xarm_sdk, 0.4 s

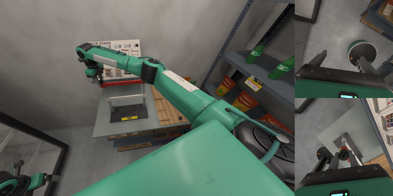R 740 32 1216, -1 0 -100, 75 -67 -1, 31. L 343 439 987, 0 0 -100, 0 -100 0, 110. Base. Head -26 49. Camera 126 -31 1655, 59 -29 -75, -43 -90 0
right.set_servo_cartesian([739.9, 31.6, 1215.8, -179.5, 0.2, 48.3])
right.set_gripper_position(237)
left.set_servo_cartesian([343.5, 438.9, 987.4, -180.0, 0.1, 0.1])
left.set_gripper_position(850)
base.move(0.0, 0.0, 0.0)
head.move(-25.6, 48.7)

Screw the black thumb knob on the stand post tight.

right.set_servo_cartesian([740.2, 31.5, 1215.6, -180.1, 0.5, -0.2])
right.set_gripper_position(0)
left.set_servo_cartesian([343.5, 439.0, 987.3, -180.0, 0.1, 0.1])
head.move(-25.5, 48.8)
